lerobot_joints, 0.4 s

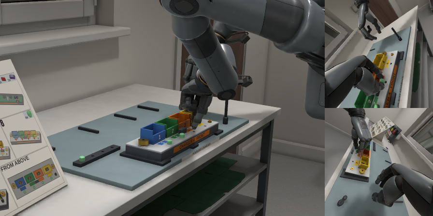R joints 78 90 -82 126 107 -40 -17, 512 -178 120, 0 1 -100, 47 88 1, 26, tips 17 26 123, 25 68 125, 6 68 124, -13 40 67. L joints 104 66 -126 141 14 -42 90, 437 29 73, 16 4 -99, -71 70 -9, 0, tips 16 -34 123, 24 -57 125, 6 -45 64, -14 -42 57. Torso joints 523. Base. Camera -139 1297 476, 45 -85 -26, -88 -48 4
{"right_j1.pos": 78.2, "right_j2.pos": 90.1, "right_j3.pos": -81.6, "right_j4.pos": 125.6, "right_j5.pos": 107.0, "right_j6.pos": -39.8, "right_j7.pos": -16.8, "right_grip.pos": 27, "right_thumb_x.pos": 16.8, "right_thumb_y.pos": 25.7, "right_thumb_z.pos": 123.3, "right_index_x.pos": 25.4, "right_index_y.pos": 67.8, "right_index_z.pos": 124.6, "right_middle_x.pos": 5.6, "right_middle_y.pos": 68.0, "right_middle_z.pos": 124.5, "right_ring_x.pos": -13.1, "right_ring_y.pos": 40.0, "right_ring_z.pos": 66.8, "left_j1.pos": 103.7, "left_j2.pos": 66.2, "left_j3.pos": -125.9, "left_j4.pos": 141.1, "left_j5.pos": 14.2, "left_j6.pos": -41.6, "left_j7.pos": 89.9, "left_grip.pos": 0, "left_thumb_x.pos": 16.2, "left_thumb_y.pos": -33.9, "left_thumb_z.pos": 123.2, "left_index_x.pos": 24.3, "left_index_y.pos": -56.7, "left_index_z.pos": 125.0, "left_middle_x.pos": 5.6, "left_middle_y.pos": -44.8, "left_middle_z.pos": 63.7, "left_ring_x.pos": -13.5, "left_ring_y.pos": -42.4, "left_ring_z.pos": 57.0, "t1.pos": 523.2, "forward.pos": 0.0, "left.pos": 0.0, "turn_left.pos": 0.0}

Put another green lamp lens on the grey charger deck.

{"right_j1.pos": 78.2, "right_j2.pos": 90.1, "right_j3.pos": -81.6, "right_j4.pos": 125.6, "right_j5.pos": 107.0, "right_j6.pos": -39.8, "right_j7.pos": -16.8, "right_grip.pos": 27, "right_thumb_x.pos": 16.9, "right_thumb_y.pos": 25.5, "right_thumb_z.pos": 123.3, "right_index_x.pos": 25.3, "right_index_y.pos": 68.0, "right_index_z.pos": 124.6, "right_middle_x.pos": 5.6, "right_middle_y.pos": 68.5, "right_middle_z.pos": 124.4, "right_ring_x.pos": -13.1, "right_ring_y.pos": 40.1, "right_ring_z.pos": 66.4, "left_j1.pos": 102.6, "left_j2.pos": 65.4, "left_j3.pos": -125.6, "left_j4.pos": 140.2, "left_j5.pos": 13.4, "left_j6.pos": -41.7, "left_j7.pos": 90.4, "left_grip.pos": 0, "left_thumb_x.pos": 18.7, "left_thumb_y.pos": -43.3, "left_thumb_z.pos": 120.8, "left_index_x.pos": 23.5, "left_index_y.pos": -45.2, "left_index_z.pos": 120.5, "left_middle_x.pos": 5.6, "left_middle_y.pos": -44.9, "left_middle_z.pos": 63.6, "left_ring_x.pos": -13.4, "left_ring_y.pos": -42.5, "left_ring_z.pos": 56.9, "t1.pos": 523.2, "forward.pos": 0.0, "left.pos": 0.0, "turn_left.pos": 0.0}
